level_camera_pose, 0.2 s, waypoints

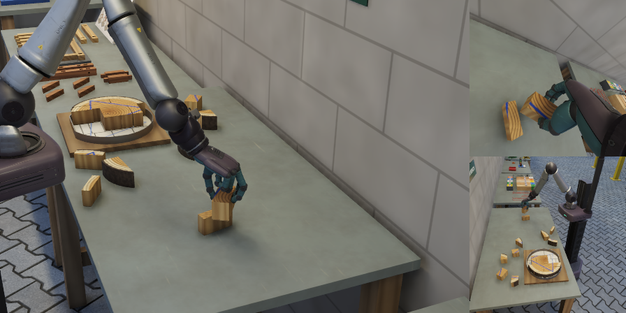R -19 769 1377, 2 100 -1, 98 -2 -17, 35, tips 15 21 124, 23 71 125, 6 71 125, -10 41 57, -22 42 51. Base. Camera 892, 0 44 90, 100 -1 0
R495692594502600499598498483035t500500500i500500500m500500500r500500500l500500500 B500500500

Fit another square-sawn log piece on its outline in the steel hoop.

R482691613502600500599498489020t502526493i499487497m500488496r500501500l501500501
